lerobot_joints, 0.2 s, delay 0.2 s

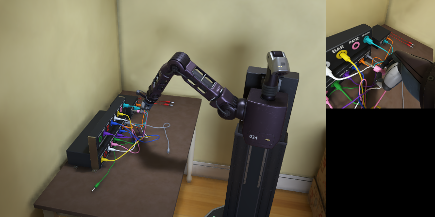R joints -7 132 -101 102 143 0 112, -19 -666 173, 32 -33 -89, -91 -36 -19, 2, tips 15 29 90, 15 50 91, 5 38 53, -9 36 47, -18 35 43. Torso joints 630. Base. Camera 1377 -3 1054, -82 -31 -48, -36 93 1
{"j1.pos": -6.7, "j2.pos": 132.3, "j3.pos": -101.5, "j4.pos": 102.5, "j5.pos": 143.0, "j6.pos": -0.3, "j7.pos": 112.2, "grip.pos": 3, "thumb_x.pos": 15.3, "thumb_y.pos": 28.6, "thumb_z.pos": 89.8, "index_x.pos": 15.1, "index_y.pos": 49.6, "index_z.pos": 91.0, "middle_x.pos": 5.3, "middle_y.pos": 37.7, "middle_z.pos": 52.6, "ring_x.pos": -8.8, "ring_y.pos": 36.4, "ring_z.pos": 47.2, "little_x.pos": -18.1, "little_y.pos": 34.7, "little_z.pos": 43.2, "t1.pos": 630.2, "forward.pos": 0.0, "left.pos": 0.0, "turn_left.pos": 0.0}

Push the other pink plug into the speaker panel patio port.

{"j1.pos": 0.2, "j2.pos": 125.2, "j3.pos": -102.0, "j4.pos": 85.9, "j5.pos": 140.1, "j6.pos": -16.8, "j7.pos": 123.4, "grip.pos": 0, "thumb_x.pos": 17.9, "thumb_y.pos": 43.6, "thumb_z.pos": 82.0, "index_x.pos": 18.7, "index_y.pos": 35.4, "index_z.pos": 82.2, "middle_x.pos": 5.2, "middle_y.pos": 37.7, "middle_z.pos": 52.5, "ring_x.pos": -9.0, "ring_y.pos": 35.8, "ring_z.pos": 47.6, "little_x.pos": -17.5, "little_y.pos": 33.9, "little_z.pos": 43.9, "t1.pos": 630.5, "forward.pos": -0.2, "left.pos": -0.2, "turn_left.pos": 0.0}
